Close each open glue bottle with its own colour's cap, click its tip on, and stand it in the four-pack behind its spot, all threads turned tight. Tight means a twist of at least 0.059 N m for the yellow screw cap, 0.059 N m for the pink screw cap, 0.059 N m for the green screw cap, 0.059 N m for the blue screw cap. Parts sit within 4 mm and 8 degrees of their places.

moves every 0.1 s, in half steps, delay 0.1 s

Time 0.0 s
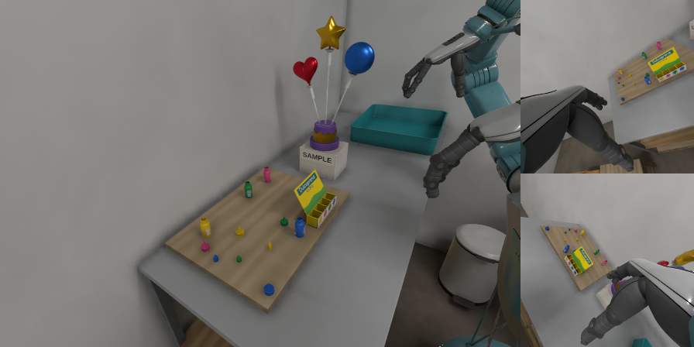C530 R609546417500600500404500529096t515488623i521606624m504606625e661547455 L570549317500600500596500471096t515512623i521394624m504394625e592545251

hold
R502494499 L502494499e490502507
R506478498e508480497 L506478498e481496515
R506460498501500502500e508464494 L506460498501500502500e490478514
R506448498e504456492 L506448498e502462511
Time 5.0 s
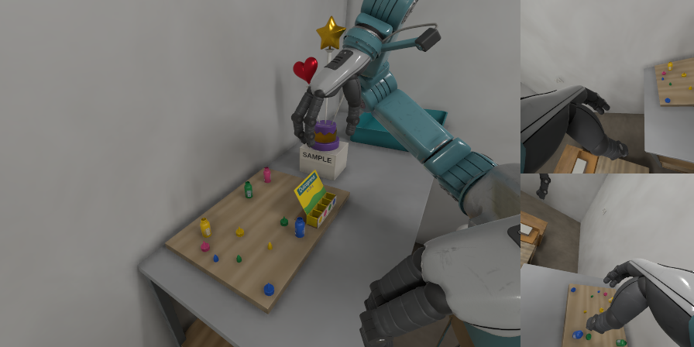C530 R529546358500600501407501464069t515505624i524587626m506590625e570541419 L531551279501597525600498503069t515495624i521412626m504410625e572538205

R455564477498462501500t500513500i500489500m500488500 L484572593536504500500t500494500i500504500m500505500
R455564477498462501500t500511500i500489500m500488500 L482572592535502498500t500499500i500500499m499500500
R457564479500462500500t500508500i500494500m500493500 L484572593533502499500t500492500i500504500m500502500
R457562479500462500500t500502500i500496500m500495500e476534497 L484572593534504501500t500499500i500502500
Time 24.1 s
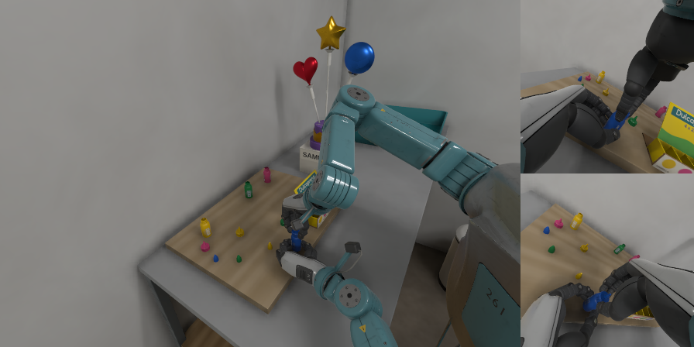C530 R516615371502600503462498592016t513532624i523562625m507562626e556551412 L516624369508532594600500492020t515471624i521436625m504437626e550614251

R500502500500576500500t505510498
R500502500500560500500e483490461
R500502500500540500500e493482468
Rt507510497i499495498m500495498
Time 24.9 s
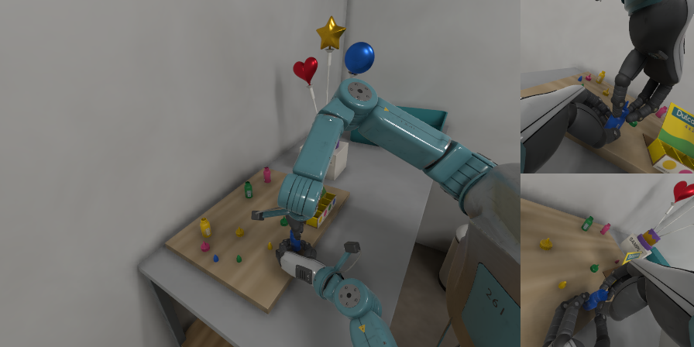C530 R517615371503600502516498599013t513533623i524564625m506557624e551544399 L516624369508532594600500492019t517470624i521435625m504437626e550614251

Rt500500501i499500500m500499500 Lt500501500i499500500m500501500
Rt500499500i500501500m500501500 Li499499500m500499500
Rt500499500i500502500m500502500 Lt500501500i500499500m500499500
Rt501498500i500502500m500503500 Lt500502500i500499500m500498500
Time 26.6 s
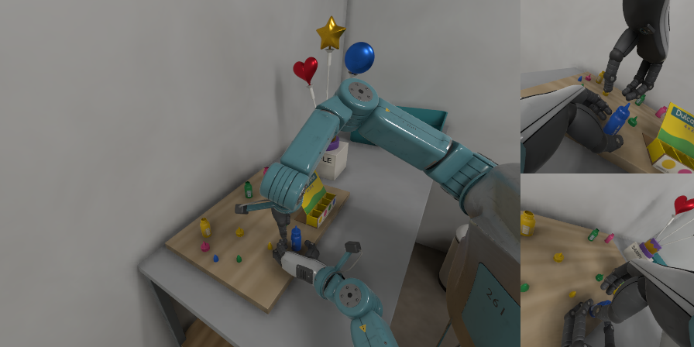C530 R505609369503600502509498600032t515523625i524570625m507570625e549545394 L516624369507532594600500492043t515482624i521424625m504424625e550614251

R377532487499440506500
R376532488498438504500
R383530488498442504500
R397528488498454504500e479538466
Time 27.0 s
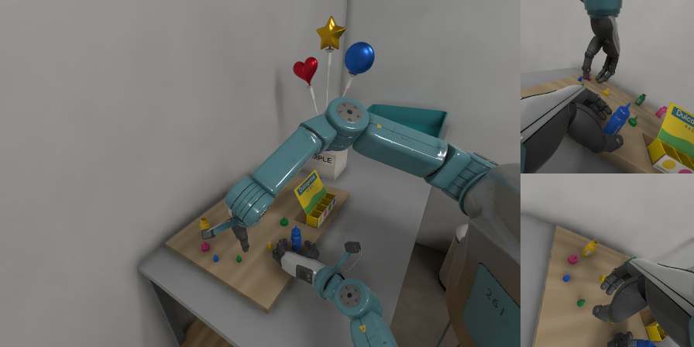C530 R479616366502600501470499595032t515523625i524570625m507570625e542553386 L516624369507532594600500492043t515482624i521424625m504424625e550614251

R429518492498470504500
R466508496499486503500
R490502500
R497500499499498503500
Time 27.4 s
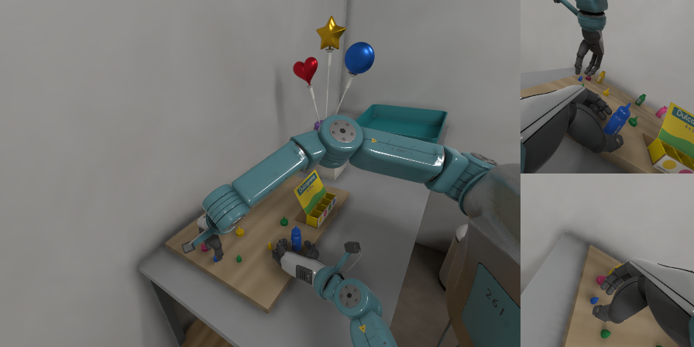C530 R464620365501600501449500586032t515523625i524570625m507570625e539559380 L516624369507532594600500492043t515482624i521424625m504424625e550614251

hold
hold
R500512500t500505500i500495500m500495500
R501524497
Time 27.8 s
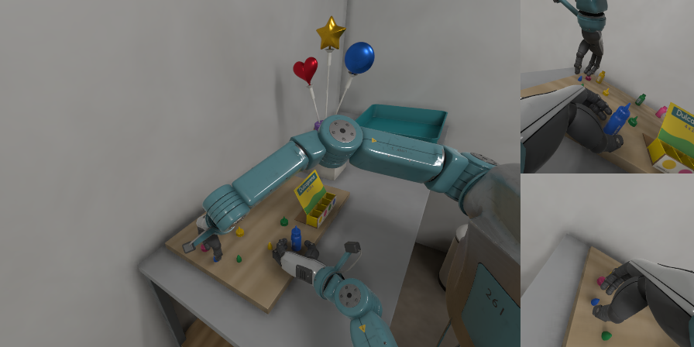C530 R464620365500600500448500585032t515523625i524570625m507570625e539559380 L516624369508532594600500492043t515482624i521424625m504424625e550614251

R499530498t500502500i500498500m500499500e494522502
R500528500t500505499i500498500m499498500e495524506
R501518502t500501500m500499500e497516507
Rt500503499m500498499
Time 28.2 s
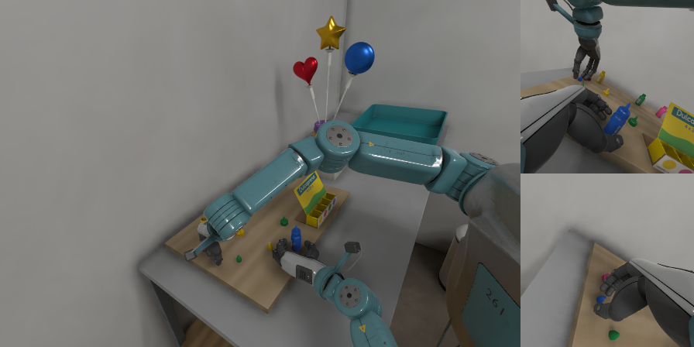C530 R463626364500600500448500585023t515528624i524566625m507567625e538563381 L516624369508532594600500492043t515482624i521424625m504424625e550614251

Rt500499500m500499500
hold
Rt500501500i500497500m500498500 Lt500503500i500497500m500497500
Rt500504500i500495500m500495500 Lt500505500i500496500m500495500
Ri500495500 Lm500496500
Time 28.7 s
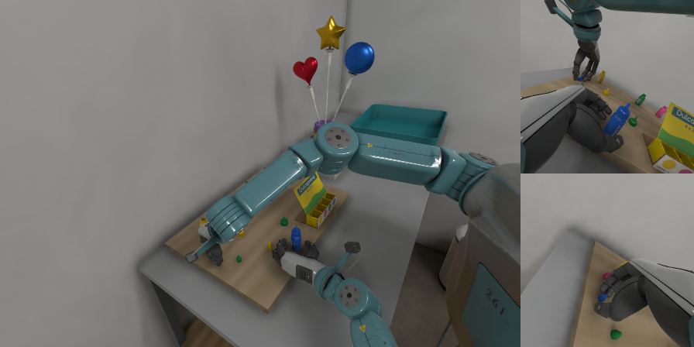C530 R464626364500600500448500585019t515530624i524563625m506564625e538563381 L516624369508532594600500492046t515483624i521422625m504423625e550614251

Rt500503500i500495500m500495500
Rt500503500i500495500m500495500
Rt500503500i500495500m500495500
Rt499503500i500495500m500495500
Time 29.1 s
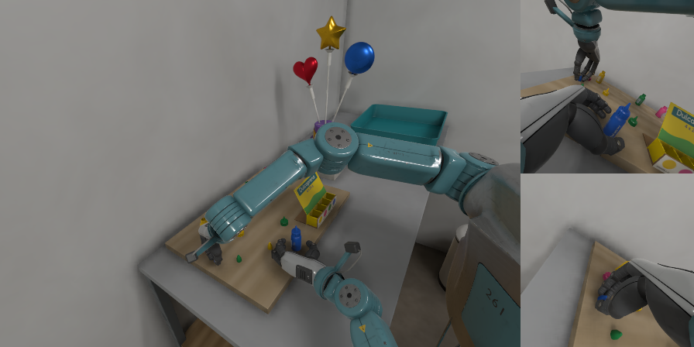C530 R464626364500600500448500585008t516534624i524557626m506557625e538563381 L516624369508532594600500492052t515487624i521420625m504420625e550614251

Rt499499500i500494500m500499500
Rt500503499i500498499m500499499
Rt501508497i499498498m500497498
R503496501t501511497
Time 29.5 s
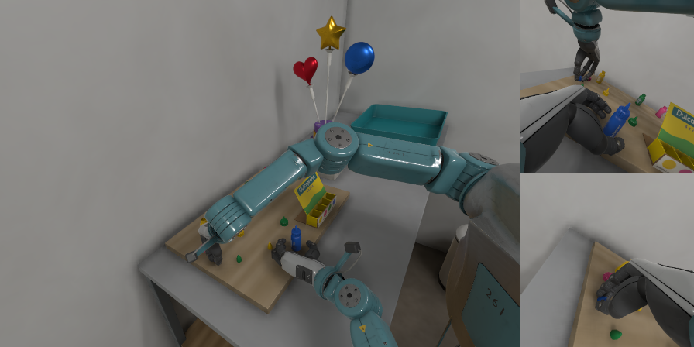C530 R464626364500600500448500585006t515534624i524553626m507555625e538563381 L516624369508532594600500492052t515487624i521420625m504420625e550614251

R521474503t501507498
R545452506
R579448509500502500500i499497499
R606456513i499496499m499496498e545446573
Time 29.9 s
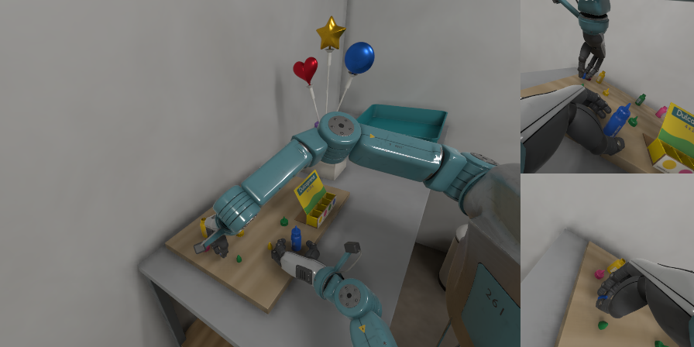C530 R470620365500600500448499585005t516536624i524555625m507556625e540559386 L516624369508532594600500492052t515487624i521420625m504420625e550614251

R618462514499504498500t500507498e551448572
R623464513t501508498m499495498e551458564
R623464513501506497500i499495498e553464561
R618464514t500508498m500495498e550472553
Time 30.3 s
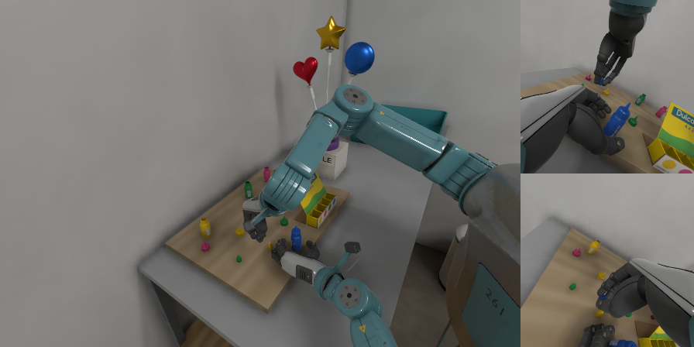C530 R495612368499600500450499586003t516537624i524554625m506555625e550548401 L516624369508532594600500492052t515487624i521420625m504420625e550614251

R606468513501504497500m500495498e548476545
R587474511499504498500
R552484506
R518494502501502497500
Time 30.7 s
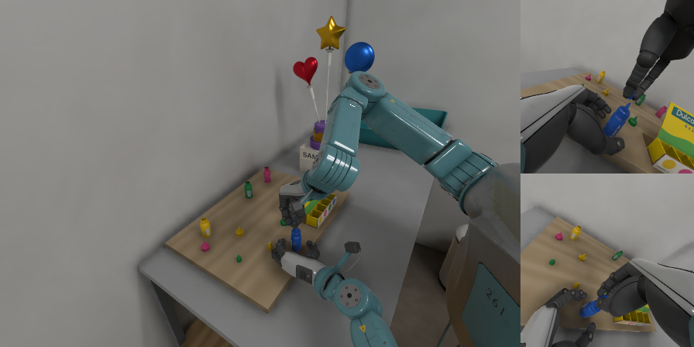C530 R516605371499600500452499588002t517537624i524553625m506554625e560543411 L516624369508532594600500492052t515487624i521420625m504420625e550614251

Rt498507498m500496498
Rt498505498i499497499m500497498
R500502500502500499500t498506498
R497504499505500497500t499507498m500496498
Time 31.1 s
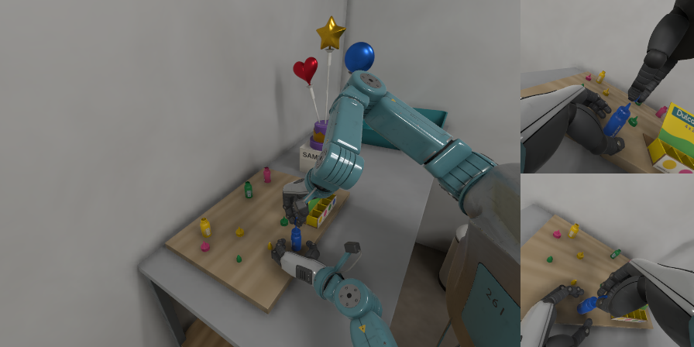C530 R516605371500600500453500588003t516536624i524554625m506555625e561543412 L516624369508532594600500492052t515487624i521420625m504420625e550614251

R496508501508500494500i499496499
R497516499
R500522500
R500520500
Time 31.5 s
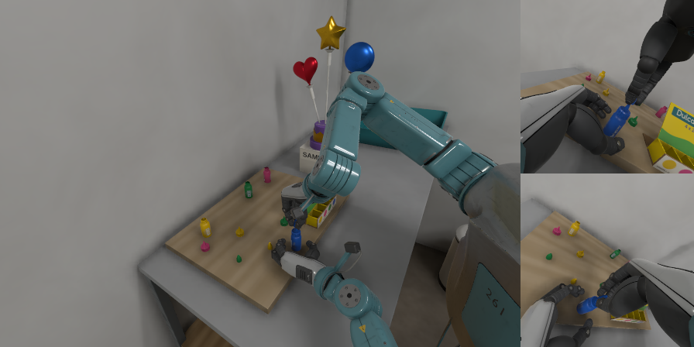C530 R516607371503600504453497588003t516537624i524554625m506555625e559543410 L516624369508532594600500492052t515487624i521420625m504420625e550614251

R500516500
R500514500
R501516502t499508497
R500520500t499510497i499495498m500495498
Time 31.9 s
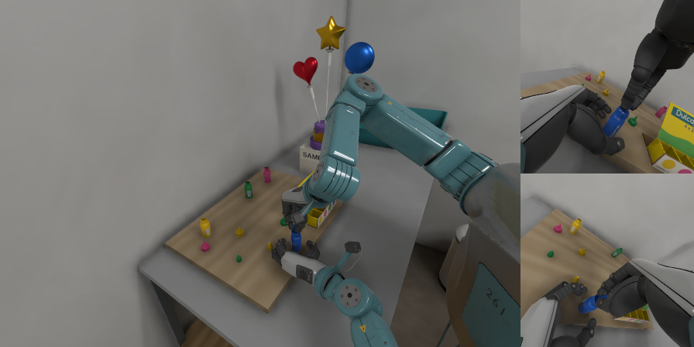C530 R516610371502600504453497588002t516537624i524553625m506554625e558544410 L516624369508532594600500492052t515487624i521420625m504420625e550614251

R500522500t499511496i499494498
hold
hold
hold
R500506500t499510497i499496498m500496499
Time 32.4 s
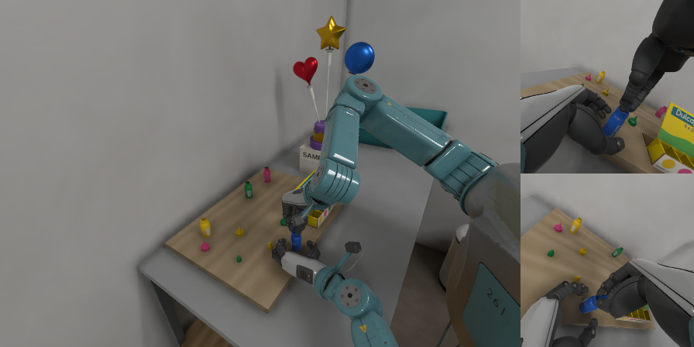C530 R516611371502600505453497588001t516537624i524552625m506554624e558545409 L516624369508532594600500492052t515487624i521420625m504420625e550614251

R500494500t499508497i499497498
R500484500t499508498m500497499
R500474500t499505499i499497499
R501470502t499504499i499498499m500497499
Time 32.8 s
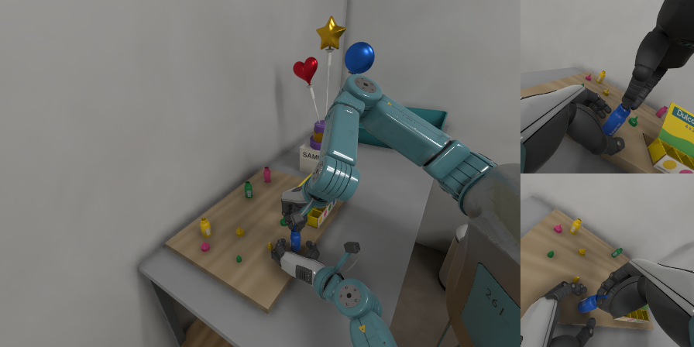C530 R516609371502600504453497588002t515537624i524553625m506555625e558545410 L516624369508532594600500492052t515487624i521420625m504420625e550614251

R500472500t499504499
R500482500m500498499
hold
R500500500i499498500
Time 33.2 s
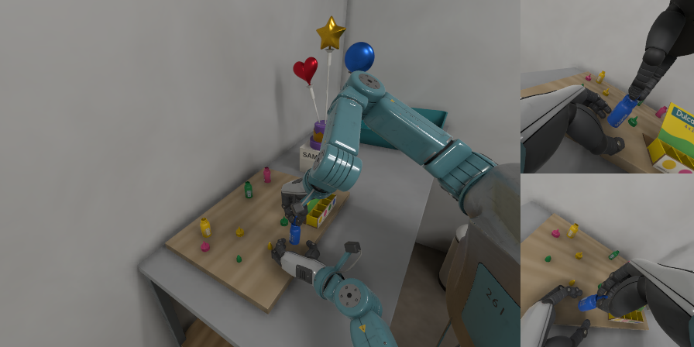C530 R516604371502600504453497588003t515536624i524554625m506555625e560543410 L516624369508532594600500492052t515487624i521420625m504420625e550614251

hold
Rt499504499
Ri499497499
hold
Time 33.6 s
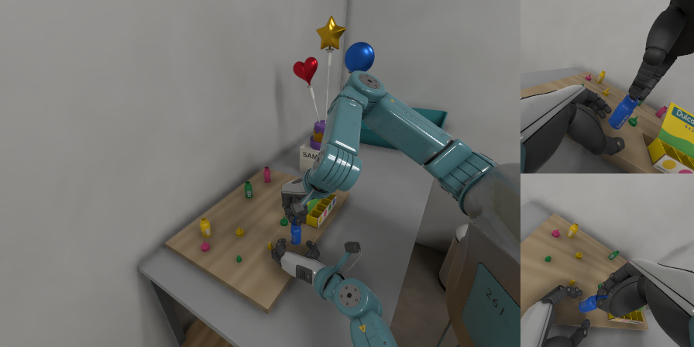C530 R516604371502600504453497588003t515536624i524554626m506555625e560543410 L516624369508532594600500492052t515487624i521420625m504420625e550614251

hold
R500478500e508486497
R503458505e517478500
R517454522
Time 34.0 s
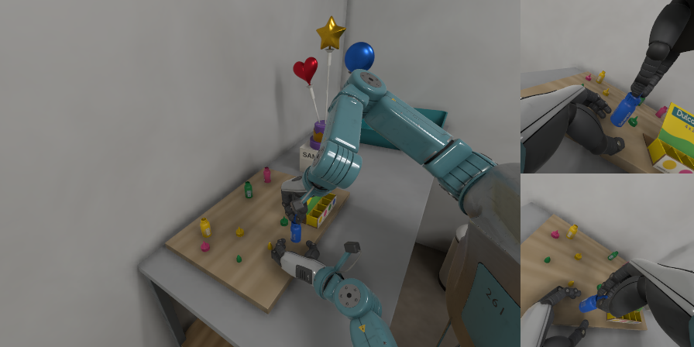C530 R516601371502600504453497588003t515536624i524554625m506555625e560542410 L516624369508532594600500492052t515487624i521420625m504420625e550614251

R532466544500496500500
R543482560501476497500
R548494567501450497500
R549498566501426497500t500505498m500497499
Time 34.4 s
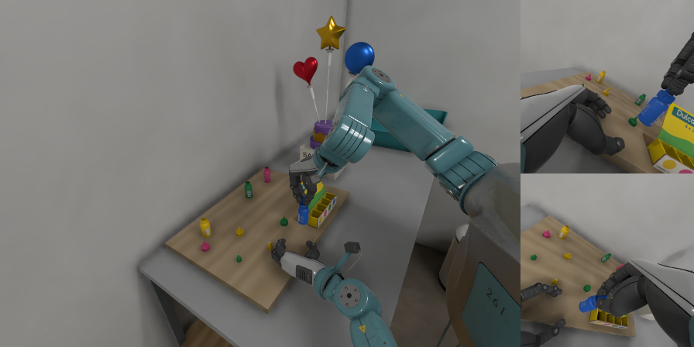C530 R523595381503600505442498581003t515536624i524554625m506555625e569542419 L516624369508532594600500492052t515487624i521420625m504420625e550614251

R547500562502408496500t500507498i499496499
R545500559503402498500
R544502557503402498500t500506498m500496498
R545502559503402498500i499496498e610638527 Le498500501
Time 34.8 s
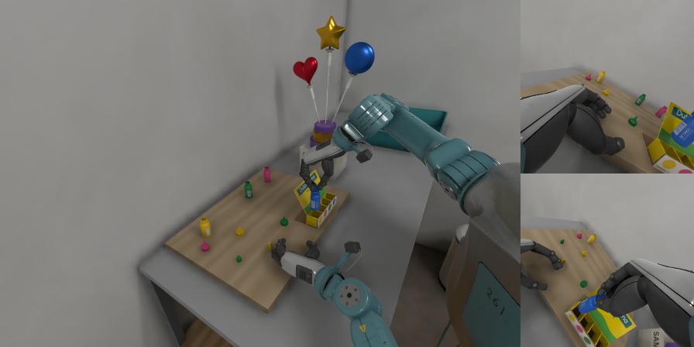C530 R533595394500600506404498528003t515537624i524554626m506555625e593565441 L516624369508532594600500492052t515487624i521420625m504420625e550614251

R547502562504402499500e604606507
R549500568506408501500
R549498566504420502500e566550491
R542506558503440501500e549528491
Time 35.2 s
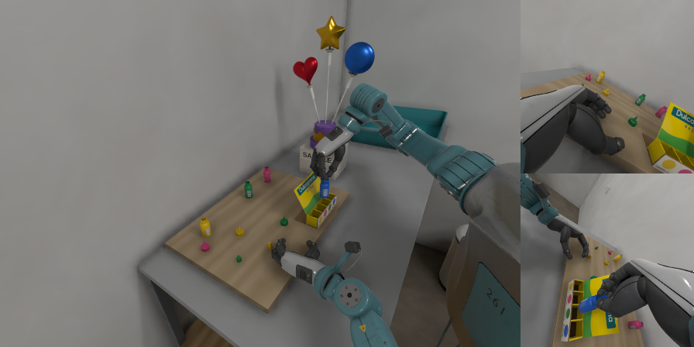C530 R543595407495600507408498461003t515537624i523553625m506555625e614589444 L516624369508532594600500492052t515487624i521420625m504420625e550614251

R526522538503470498500e536522492
R514528517e520516494
hold
R498506501
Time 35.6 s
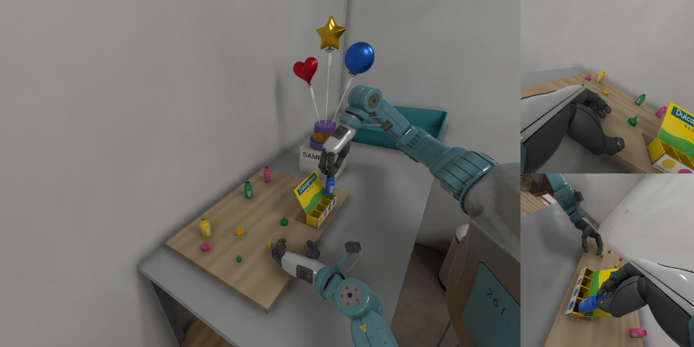C530 R548599414494600507417499444003t515537624i523553625m506555625e623595442 L516624369508532594600500492052t515487624i521420625m504420625e550614251

hold
R501500502500500500500
R500500500
R500502500498500501500
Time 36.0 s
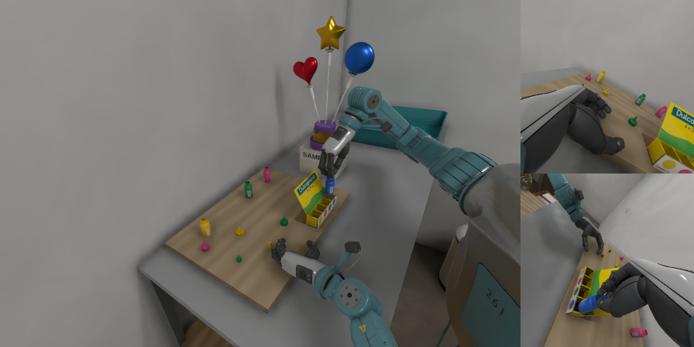C530 R548599415494600507417499444003t515537624i523553625m506555625e623595442 L516624369508532594600500492052t515487624i521420625m504420625e550614251

R500506500494500502500
R500512500491500501500
R500520500
R500526500
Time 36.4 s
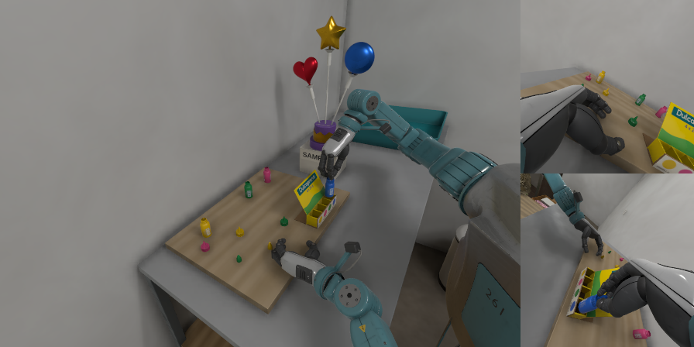C530 R548601414493600503417496444003t515537624i523553625m506555625e624596441 L516624369508532594600500492052t515487624i521420625m504420625e550614251

R500532500
R500532500
R500528500
R500518500
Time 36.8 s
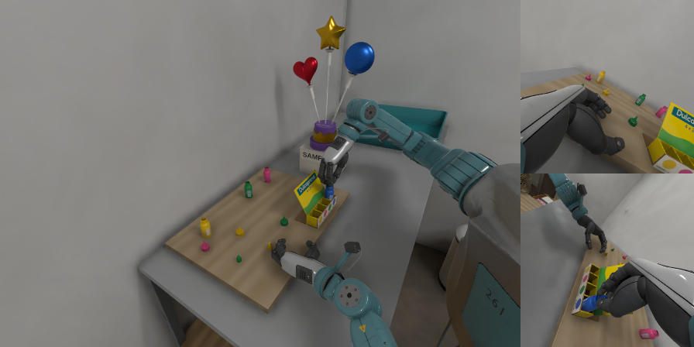C530 R548608414493600503417496444003t515537624i523553625m506555625e628599440 L516624369508532594600500492052t515487624i521420625m504420625e550614251

R500510500
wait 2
Rt500505498i500497499m500497499
Rt500502500i500499500m500499500
Rt500499500i500501500m500501500
Rt500499500m500501500
Rt500498500i499502500m500502500
Rt500498500i500503500m500503500
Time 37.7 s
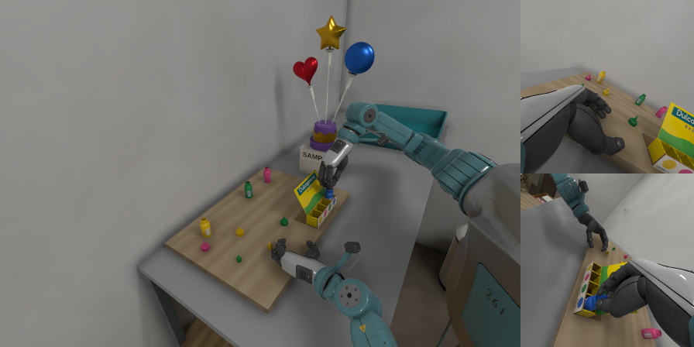C530 R548609414493600503417496444005t515535624i524555625m506556625e629599439 L516624369508532594600500492052t515487624i521420625m504420625e550614251

Rt500495500i500505500m500506500
Rt500491500i501514500m500513500
Rt500493500i500514499m500513500
hold
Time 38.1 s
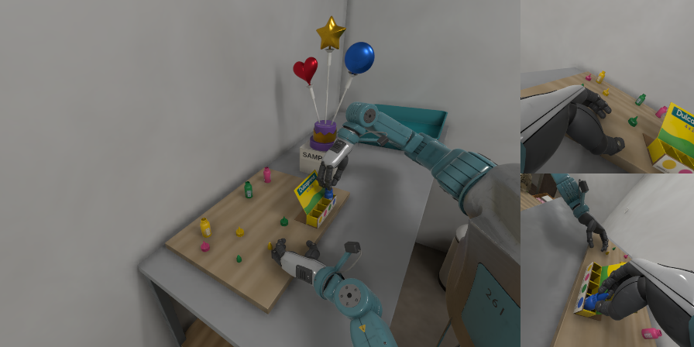C530 R548610414493600503417496444017t515530624i524561625m506563625e629599439 L516624369508532594600500492052t515487624i521420625m504420625e550614251

Ri500502500m500501500
Ri500498501m500498500
R500498500m500497500
R492472496e478490507
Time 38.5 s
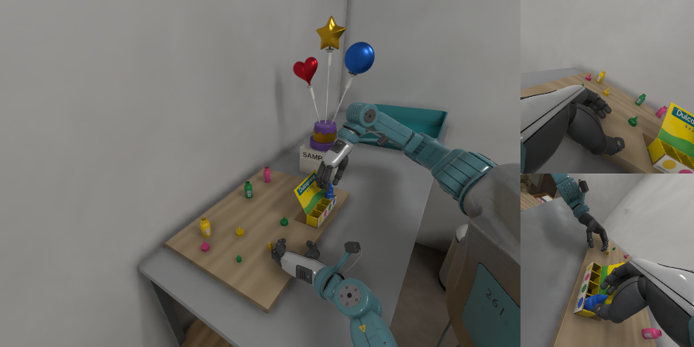C530 R548610414493600503417496444029t515526624i524570625m506570625e629599439 L516624369508532594600500492052t515487624i521420625m504420625e550614251

R482438491500498500500e456472518
R450436476499484498500e425444524
R411458459498466497500
R390470449499446496500
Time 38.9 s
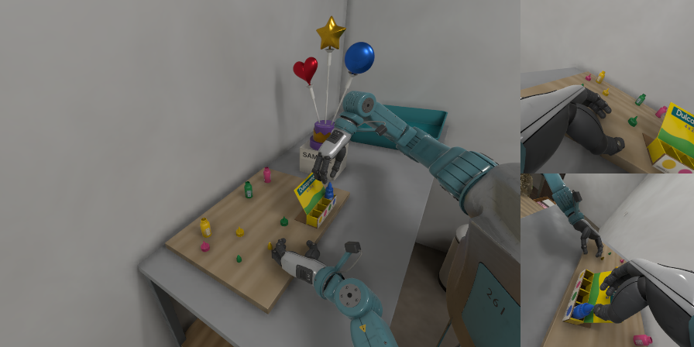C530 R543600412493600502420496440027t515526624i524568626m506568625e620593443 L516624369508532594600500492052t515487624i521420625m504420625e550614251

R389476447501430497500
R392488448501422497500
R396508450501420497500
R428552465502418496500
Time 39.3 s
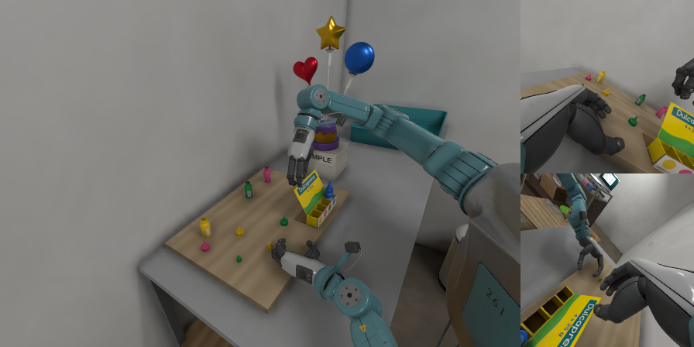C530 R520595401497600499457498410027t515526624i524568626m506568625e592573442 L516624369507532594600500492052t515487624i521420625m504420625e550614251

R467596484503420498500e414494462
R491608497502432499500e445510472
R498594501502446499500
R500558500503468501500
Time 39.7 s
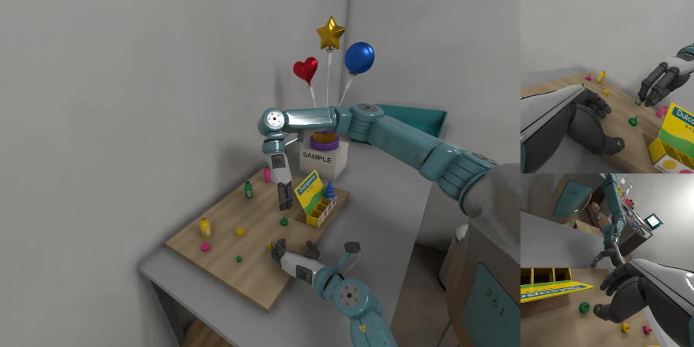C530 R510611396500600499512499401027t515526624i524568626m506568625e572569433 L516624369507532594600500492052t515487624i521420625m504420625e550614251

R500522500501488502500
hold
hold
R500512500t500497500i500502500m500502500
